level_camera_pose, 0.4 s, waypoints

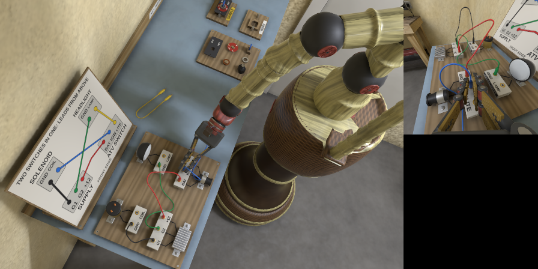R 118 1162 368, -51 56 -66, -80 -3 59, 9. Base. Camera 2127, 14 91 39, 99 -15 0
R530790342449556434420497559009 B500500500

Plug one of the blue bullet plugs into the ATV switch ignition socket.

R531794342450558436420497560000
